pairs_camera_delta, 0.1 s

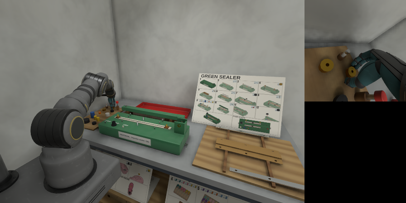R -290 39 1123, 3 94 35, -5 -35 94, 34, tips 13 16 104, 20 63 105, 5 63 105. Base. Camera 437, -3 -94 -34

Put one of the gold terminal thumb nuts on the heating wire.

position x=+0 y=+0 z=+0 grip=-9 thumb thumb_x=+0 thumb_y=+5 thumb_z=+0 index index_x=+0 index_y=-4 index_z=+0 middle middle_x=+0 middle_y=-5 middle_z=+0
